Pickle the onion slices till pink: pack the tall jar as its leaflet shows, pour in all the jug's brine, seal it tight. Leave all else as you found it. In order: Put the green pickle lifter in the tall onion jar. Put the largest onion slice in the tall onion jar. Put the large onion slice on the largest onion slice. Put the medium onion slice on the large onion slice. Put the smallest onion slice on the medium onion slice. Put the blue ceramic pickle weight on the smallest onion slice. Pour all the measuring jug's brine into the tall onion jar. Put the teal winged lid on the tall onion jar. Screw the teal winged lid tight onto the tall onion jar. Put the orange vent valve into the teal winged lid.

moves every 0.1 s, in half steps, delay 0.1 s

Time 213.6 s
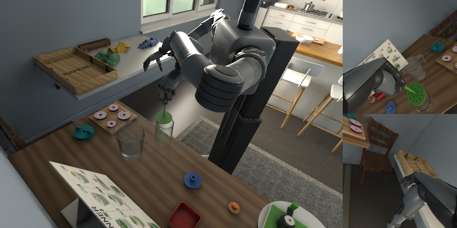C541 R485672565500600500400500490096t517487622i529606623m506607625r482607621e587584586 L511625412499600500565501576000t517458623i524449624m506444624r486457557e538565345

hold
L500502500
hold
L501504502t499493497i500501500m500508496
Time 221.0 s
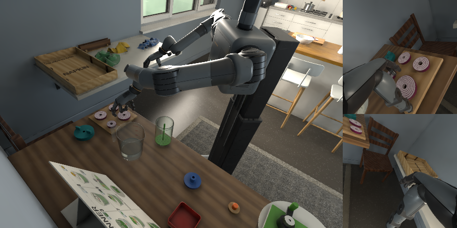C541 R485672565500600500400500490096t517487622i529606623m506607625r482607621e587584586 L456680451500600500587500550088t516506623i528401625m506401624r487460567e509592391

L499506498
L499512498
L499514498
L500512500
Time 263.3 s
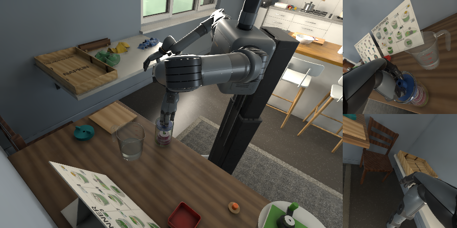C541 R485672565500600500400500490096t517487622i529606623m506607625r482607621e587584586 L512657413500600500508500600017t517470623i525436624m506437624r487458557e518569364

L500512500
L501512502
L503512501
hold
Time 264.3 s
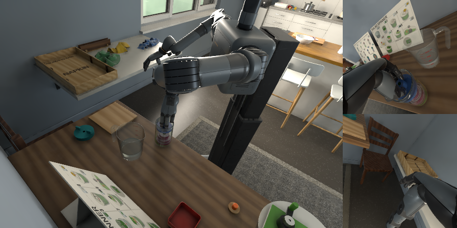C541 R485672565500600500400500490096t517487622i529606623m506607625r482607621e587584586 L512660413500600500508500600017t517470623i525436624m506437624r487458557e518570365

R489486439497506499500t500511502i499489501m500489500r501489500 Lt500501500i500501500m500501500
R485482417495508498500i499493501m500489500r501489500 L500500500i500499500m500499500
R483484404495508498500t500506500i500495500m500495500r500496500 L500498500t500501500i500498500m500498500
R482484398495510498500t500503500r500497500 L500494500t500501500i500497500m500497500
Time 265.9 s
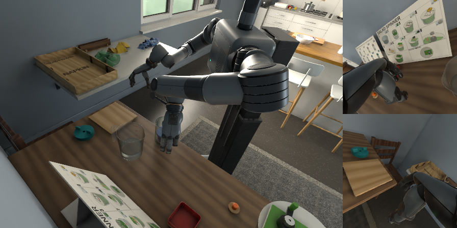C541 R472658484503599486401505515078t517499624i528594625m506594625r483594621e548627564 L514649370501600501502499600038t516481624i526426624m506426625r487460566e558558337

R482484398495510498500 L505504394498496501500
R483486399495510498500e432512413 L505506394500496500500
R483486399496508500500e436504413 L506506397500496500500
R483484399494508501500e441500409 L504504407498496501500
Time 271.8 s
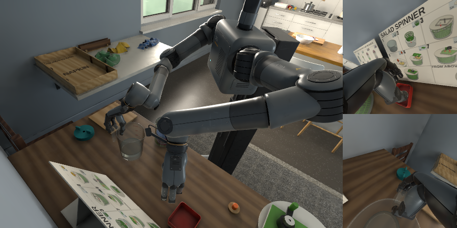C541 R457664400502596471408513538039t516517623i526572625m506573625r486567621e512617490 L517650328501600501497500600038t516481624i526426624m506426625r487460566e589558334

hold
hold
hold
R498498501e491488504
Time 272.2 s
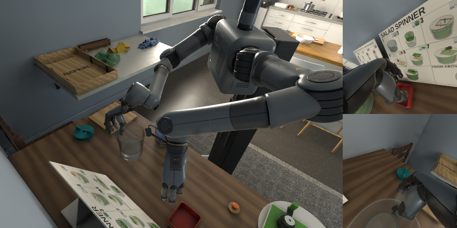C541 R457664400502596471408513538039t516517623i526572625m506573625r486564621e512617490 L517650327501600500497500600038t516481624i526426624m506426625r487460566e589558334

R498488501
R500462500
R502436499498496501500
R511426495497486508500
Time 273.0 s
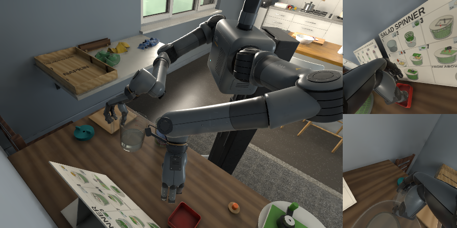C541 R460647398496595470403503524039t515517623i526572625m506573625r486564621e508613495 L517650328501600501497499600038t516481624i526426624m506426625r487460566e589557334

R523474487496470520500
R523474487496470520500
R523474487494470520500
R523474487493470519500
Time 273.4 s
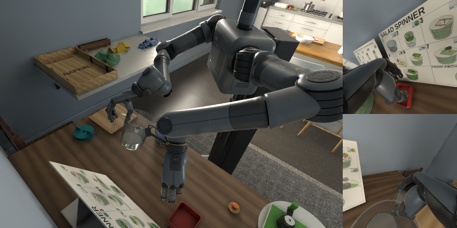C541 R464641394488593466401487501039t515517623i526572625m506573625r486564621e506612501 L517650327501600501497499600038t516481624i526426624m506426625r487460566e589557334

R523474487495470518500t508540487
R523474487496470520500e488480526
R521474488496470520500
R521474488496470520500
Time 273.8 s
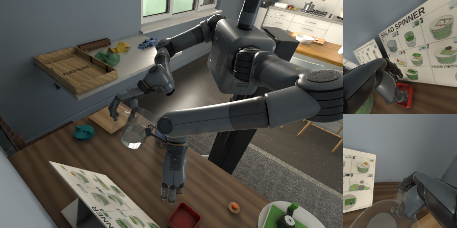C541 R469635391481589459406471480039t516517624i526572625m506573625r486564621e505611507 L517650328501600501497499600038t516481624i526426624m506426625r487460566e589557334

R523474487496468520500
R523474487496470520500
R521474488496470520500
R519478489497472517500e491480518
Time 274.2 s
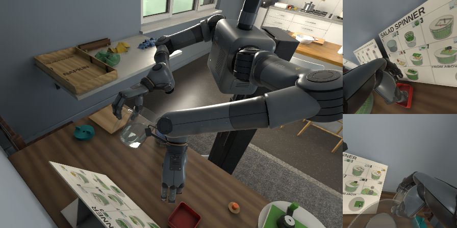C541 R473630388477585453419456460039t516516624i526572625m506573625r486564621e504609512 L517650328501600501497500600038t516481624i526426624m506426625r487460566e589557334

R516482492496476515500e490478516
R514488493497480512500
R511494495498486510500
R505498497498492505500
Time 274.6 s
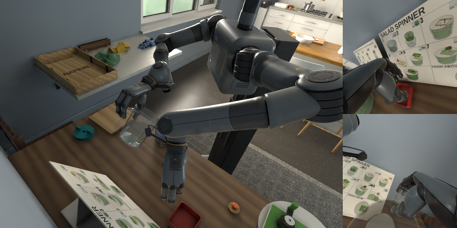C541 R477626385476581446434446448039t517516624i526572625m506573625r486564621e503607515 L517650328501600501497500600038t516481624i526426624m506426625r487460566e589558334

hold
hold
hold
hold
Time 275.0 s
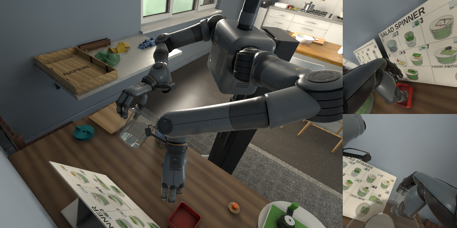C541 R477625385476580445438444446039t517516624i526572625m506573625r486564621e503608515 L517650328501600501497500600038t516481624i526426624m506426625r487460566e589558334

hold
R502500504
hold
hold
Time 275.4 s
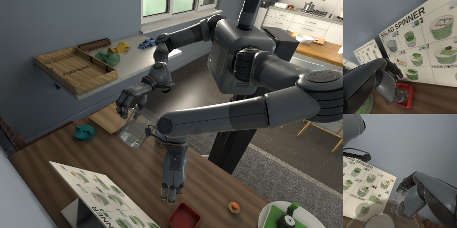C541 R477625385476580445437444446039t517516624i526572625m506573625r486564621e503608515 L517650327501600501497500600038t516481624i526426624m506426625r487460566e589558334

hold
R511498508496500506500
R520500515491502513500
R525502519488502517500
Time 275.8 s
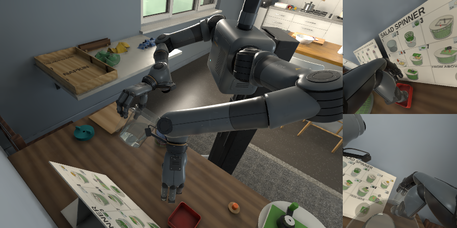C541 R478625386475579444439442446039t517516624i526572625m506573625r486564621e504609516 L517650327501600501497499600038t516481624i526426624m506426625r487460566e589558334

R525502519488502517500
R521502517489500514500
R517502512490500511500
R511502510492500511500e508508512
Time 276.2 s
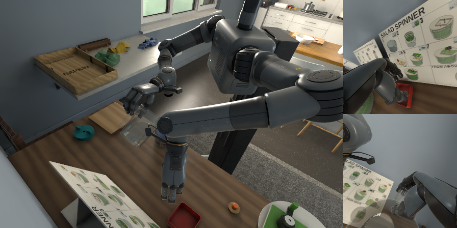C541 R482625389465570438446431453039t517516624i526572625m506572625r486564621e509618520 L517650328501600501497500600038t516481624i526426624m506426625r487460566e589558334

R511500510493500508500e504502509
R509498509494500507500
R508496507494500507500
R507494506494500505500
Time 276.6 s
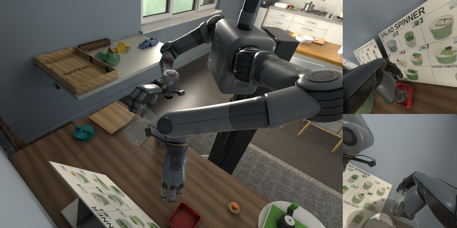C541 R485625391460564434451425457039t518516624i526572625m506572625r486564621e512621523 L517650327501600501497499600038t516481624i526426624m506426625r487460566e589557334

R507496506495500504500
R507496506495500504500
R507498506495500504500
R507498506495500504500
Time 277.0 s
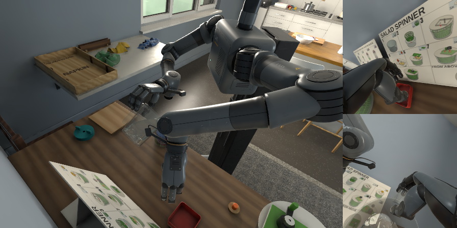C541 R486624392457560432454421460039t518516624i526571625m506572625r486564621e513623524 L517650327501600501497500600038t516481624i526426624m506426625r487460566e589557334

R504498505495500504500
R504498505495500504500
R504498505497500504500t503541487
R505498506497500504500
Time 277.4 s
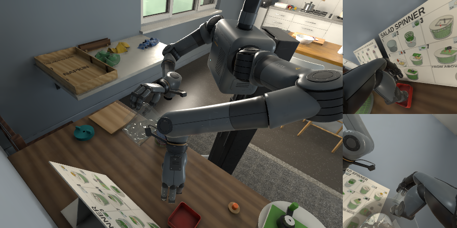C541 R487623393455556430456418462039t518516624i526571624m506572625r486564621e515625525 L517650328501600501497500600038t516481624i526426624m506426625r487460566e589557334

R505498506495500504500
R505498506495500504500
R506498504495500504500
R504498505495500504500
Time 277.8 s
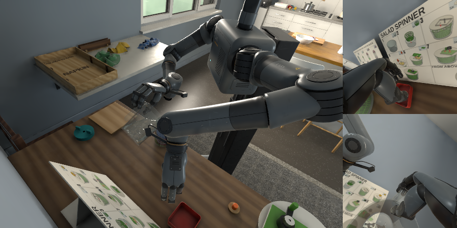C541 R488623394454553429459416464039t517516624i526571624m506572625r486564621e516626526 L517650328501600501497500600038t516481624i526426624m506426625r487460566e589557334

R505498506495500504500
R507498506495500504500
R507498506495500504500
R507498506496500506500
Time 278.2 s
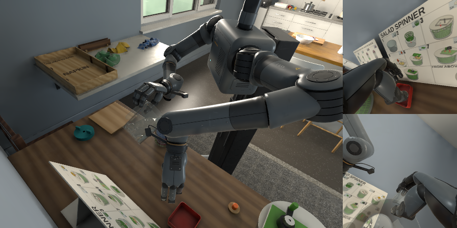C541 R489622394452549427462414467039t516516624i526571624m506572625r486564621e517627527 L517650327501600501497500600038t516481624i526426624m506426625r487460566e589557334

R506498508496500506500
R506498508494500505500
R508498507494500505500e495494504
R508498507494500507500
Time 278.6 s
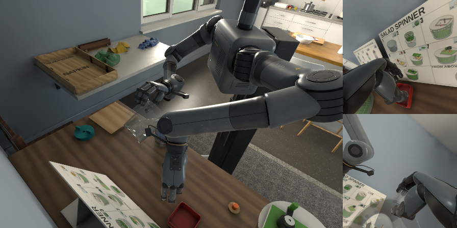C541 R490621396450545426465411470039t516516624i526571624m506572625r486564621e518628528 L517650328501600501497500600038t516481624i526426624m506426625r487460566e589557334

R508496507494500507500
R508496507494500505500
R508498507494500505500
R509498509494500507500
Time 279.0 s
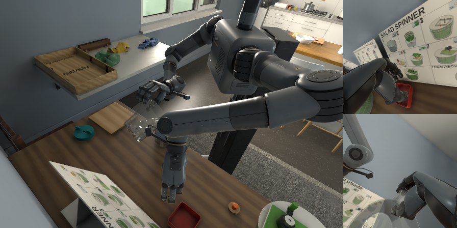C541 R492620397448539424469409474039t516516624i526571624m506572625r486564621e518628529 L517650328501600501497500600038t516481624i526426624m506426625r487460566e589557334

R511498508494500507500t506541486i498478493
R511496508493500508500
R511496510493500508500
R511498510493500508500
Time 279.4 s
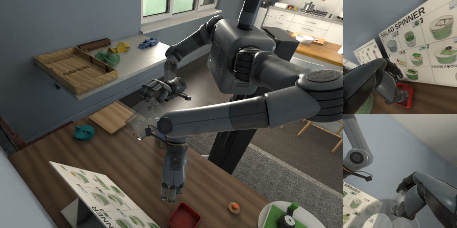C541 R494619399446533422474406478039t516516624i526571624m506572625r486564621e519628530 L517650328501600500497500600038t516481624i526426624m506426625r487460566e589557334

R511498510492500511500
R512498512492500511500
R513498514492500511500
R515498513490500511500
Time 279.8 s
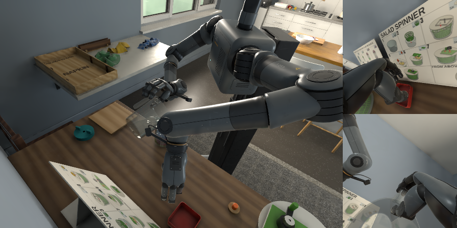C541 R496618401444525421481403483039t517516624i526571624m506572625r486564621e520628531 L517650328501600501497500600038t516481624i526426624m506426625r487460566e589557334

R516500515488500512500
R517500516488500512500
R518500516489500514500
R521500517487500515500
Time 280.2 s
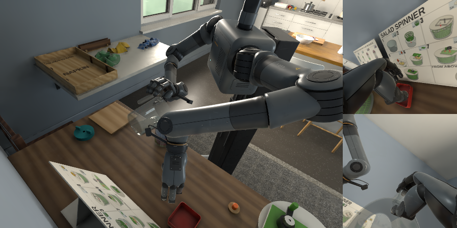C541 R500617404442514419489401491039t517516624i526571624m506572625r486564621e520628533 L517650328501600501497500600038t516481624i526426624m506426625r487460566e589557334

R522502518485500516500
R522504518485500516500
R521504517487500515500
R518504516489500514500
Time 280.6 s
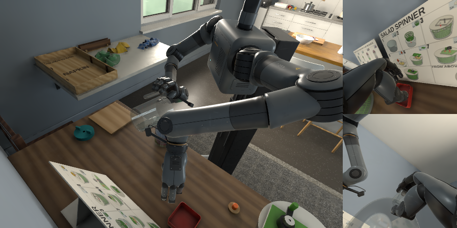C541 R504616408442499419501400501039t517517624i526571624m506572625r486564621e520628533 L517650328501600500497500600038t516481624i526426624m506426625r487460566e589557334

R515504513490500511500
R508504507
hold
hold
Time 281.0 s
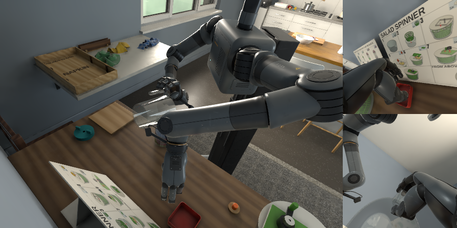C541 R507616411442489419509401508039t517517624i526571624m506572625r486564621e521629533 L517650328501600500497500600038t516481624i526426624m506426625r487460566e589557334

R500500500498500501500
hold
hold
hold
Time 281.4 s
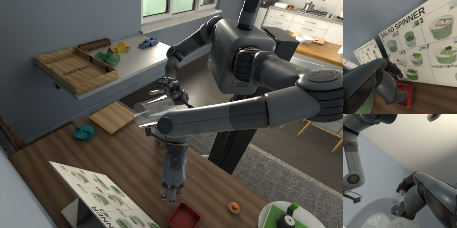C541 R507616411442488419509401508039t517517624i526571624m506572625r486564621e521629533 L517650328501600500497500600038t516481624i526426624m506426625r487460566e589557334

hold
hold
hold
hold
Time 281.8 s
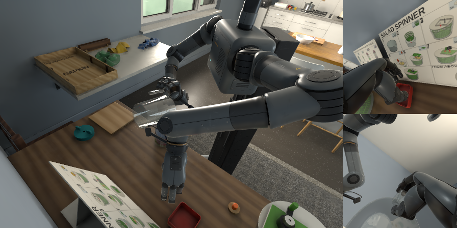C541 R507616411442488419509401508039t517517624i526571624m506572625r486564621e521629533 L517650328501600500497500600038t516481624i526426624m506426625r487460566e589557334

hold
hold
hold
hold
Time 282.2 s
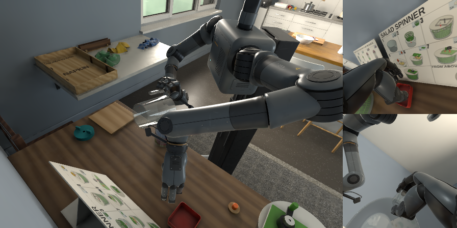C541 R507616411442488419509401508039t517517624i526571624m506572625r486564621e521629533 L517650328501600500497500600038t516481624i526426624m506426625r487460566e589557334

hold
hold
hold
hold
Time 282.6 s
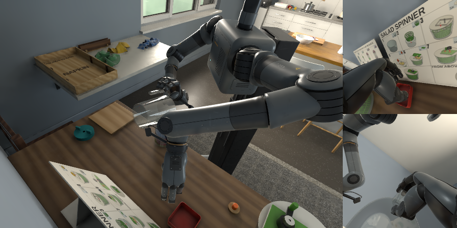C541 R507616411442488419509401508039t517517624i526571624m506572625r486564621e521629533 L517650328501600500497500600038t516481624i526426624m506426625r487460566e589557334

hold
hold
hold
hold
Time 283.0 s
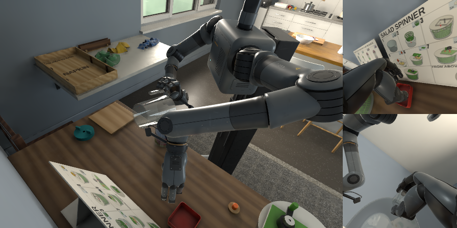C541 R507616411442488419509401508039t517517624i526571624m506572625r486564621e521629533 L517650328501600500497500600038t516481624i526426624m506426625r487460566e589557334

hold
Ri498478494m500483494
hold
hold
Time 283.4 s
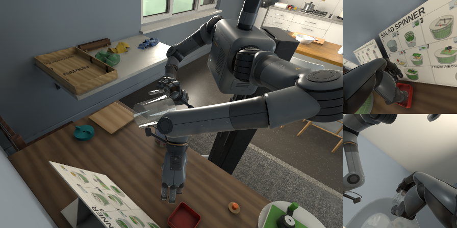C541 R507616411442488419509401508039t517517624i526571625m506572625r486564621e521629533 L517650328501600500497500600038t516481624i526426624m506426625r487460566e589557334

hold
hold
hold
hold
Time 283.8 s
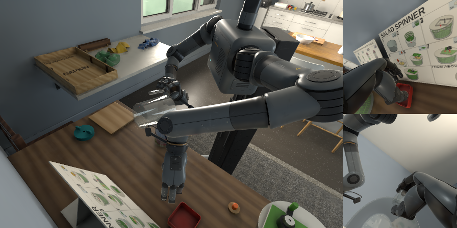C541 R507616411442488419509401508039t517517624i526571625m506572625r486564621e521629533 L517650328501600500497500600038t516481624i526426624m506426625r487460566e589557334

hold
hold
hold
hold
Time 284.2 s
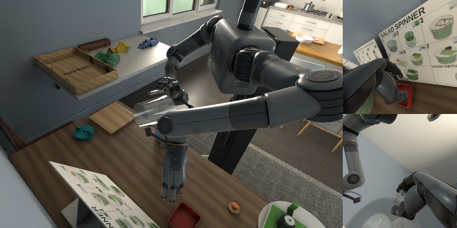C541 R507616411442488419509401508039t517517624i526571625m506572625r486564621e521629533 L517650328501600500497500600038t516481624i526426624m506426625r487460566e589557334

hold
hold
Rt504540487m500483493
hold
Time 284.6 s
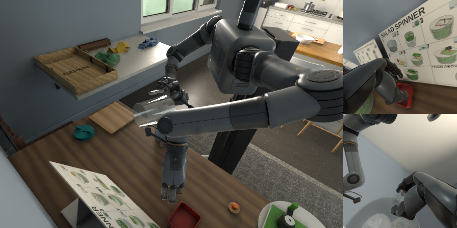C541 R507616411442488419509401508039t517517624i526571625m506572625r486564621e521629533 L517650328501600500497500600038t516481624i526426624m506426625r487460566e589557334

hold
hold
hold
hold
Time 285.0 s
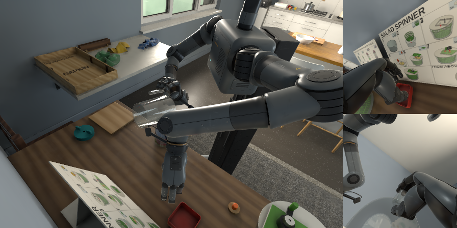C541 R507616411442488419509401508039t517517624i526571625m506573625r486564621e521629533 L517650328501600500497500600038t516481624i526426624m506426625r487460566e589557334

hold
hold
hold
hold
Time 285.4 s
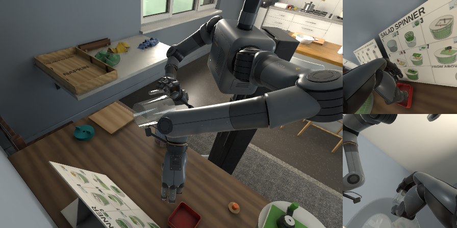C541 R507616411442488419509401508039t517517624i526571625m506573625r486564621e521629533 L517650328501600500497500600038t516481624i526426624m506426625r487460566e589557334

R489504490506502493500
R475504481513506485500
R466504474517510481500
R462504472519510475500
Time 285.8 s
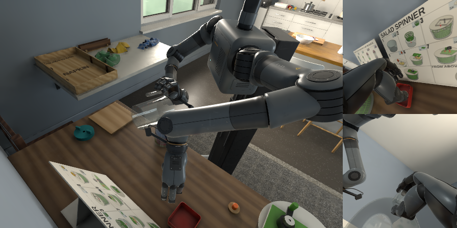C541 R505616409440495420503400503039t517517624i526571625m506573625r486564621e521629532 L517650328501600500497500600038t516481624i526426624m506426625r487460566e589557334

R461506470520510473500
R461508474520512473500
R461510479520512473500
R461514483520512473500e510516480
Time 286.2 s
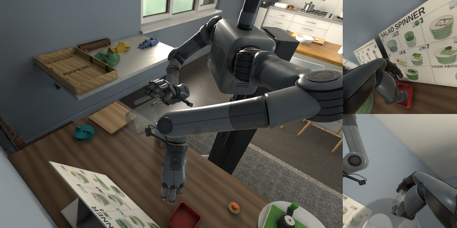C541 R496618402435519426484402489039t517517624i526571625m506573625r486564621e524633529 L517650328501600500497500600038t516481624i526426624m506426625r487460566e589557334

R461514483520512473500e506512475
R461516483519512471500
R460514486518510472500
R458512487518510472500
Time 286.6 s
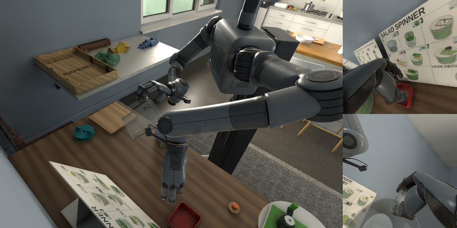C541 R487622399436543436462410477039t517517624i526571625m506573625r486564621e526636524 L517650328501600500497500600038t516481624i526426624m506426625r487460566e589557334

R454508487517510470500
R454508487517510470500
R455508488518510469500e469476457
R456510488517510470500e469472457
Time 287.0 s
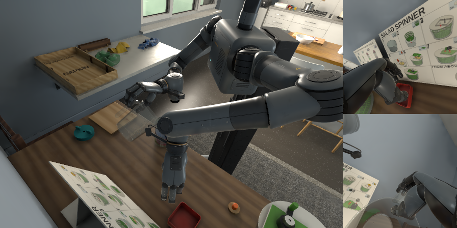C541 R478624396444564447442424470039t517517624i526571625m506573625r486564621e525636517 L517650328501600500497500600038t516481624i526426624m506426625r487460566e589557334

R468518493510516471500e484484457
R479524501503522474500
R482530504501526475500
R482532504501526475500
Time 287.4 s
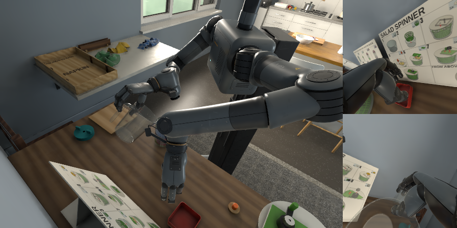C541 R471628395455579458424441472039t517517624i526571625m506573625r486564621e522633508 L517650328501600500497500600038t516481624i526426624m506426625r487460566e589557334

R482532504501524475500
R480532505501524475500
R482532504501526475500e492484464
R482530504500526476500e480474467
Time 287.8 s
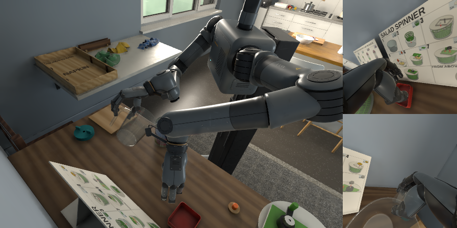C541 R467636396464587467410458487039t516517624i526571625m506573625r486564621e525634500 L517650328501600500497500600038t516481624i526426624m506426625r487460566e589557334

R480530505500526476500e486476467
R480530505501524475500e488476466
R482532504501524475500e483472468
R480532505501524475500e479468470
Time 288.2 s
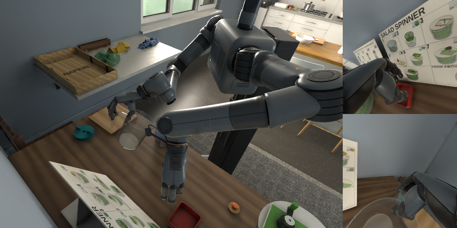C541 R463642397475593473403475505039t516517624i526571625m506573625r486564621e522630494 L517650328501600500497500600038t516481624i526426624m506426625r487460566e589557334

R480530505501524475500e479466470
R480530505501524475500e479464470
R480532505501524475500e480462472
R482532504500522478500e482464475
